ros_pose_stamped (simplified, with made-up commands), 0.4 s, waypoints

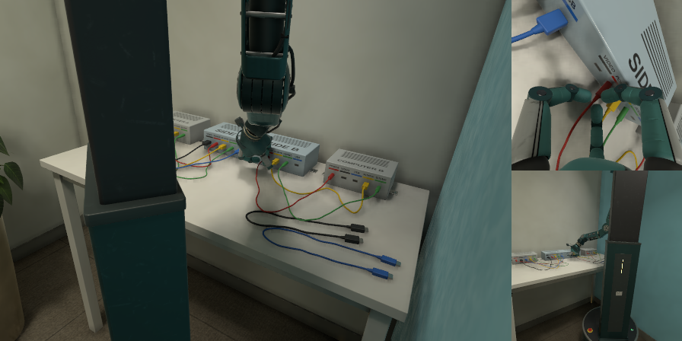R 299 410 36, 51 38 -77, 80 -53 28, 17, tips 0 -18 136, 14 8 136, -14 8 135. Base. Camera -135 -453 454, 39 82 -43, 91 -40 5
pose: {position: {x: 0.2993, y: 0.4098, z: 0.0364}, orientation: {x: -0.806, y: -0.484, z: -0.338, w: 0.032}}
gripper: {position: 0.0166}
thumb: {thumb_x: 0.0000, thumb_y: -0.0175, thumb_z: 0.1363}
index: {index_x: 0.0142, index_y: 0.0082, index_z: 0.1362}
middle: {middle_x: -0.0138, middle_y: 0.0080, middle_z: 0.1352}
base: {forward: 0.0000, left: 0.0000, turn_left: 0.000}

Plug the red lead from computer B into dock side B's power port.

pose: {position: {x: 0.2938, y: 0.4051, z: 0.0393}, orientation: {x: -0.807, y: -0.484, z: -0.338, w: 0.032}}
gripper: {position: 0.0220}
thumb: {thumb_x: 0.0000, thumb_y: -0.0176, thumb_z: 0.1366}
index: {index_x: 0.0160, index_y: 0.0091, index_z: 0.1363}
middle: {middle_x: -0.0185, middle_y: 0.0107, middle_z: 0.1372}
